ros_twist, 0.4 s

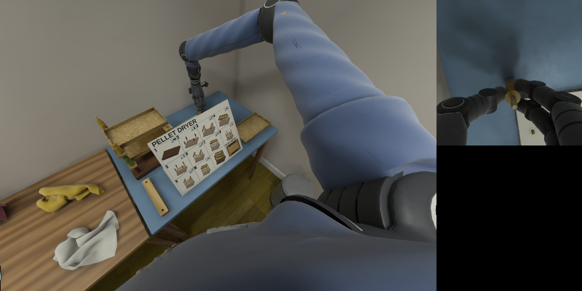R 945 -172 837, 0 0 -100, -98 -22 0, 8, tips 0 -15 176, 15 16 178, -15 14 177. Base. Camera 129 -29 1481, 57 -20 -80, -33 -94 0

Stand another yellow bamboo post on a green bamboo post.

twist: {linear: {x: -0.015, y: 0.036, z: 0.072}, angular: {x: 0.00, y: 0.00, z: 0.00}}
gripper: {position: 0.000}
thumb: {thumb_x: 0.000, thumb_y: 0.000, thumb_z: 0.000}
index: {index_x: 0.000, index_y: 0.000, index_z: 0.000}
middle: {middle_x: 0.000, middle_y: 0.000, middle_z: 0.000}
cmd_vel: {linear: {x: 0.000, y: 0.000}, angular: {z: 0.000}}
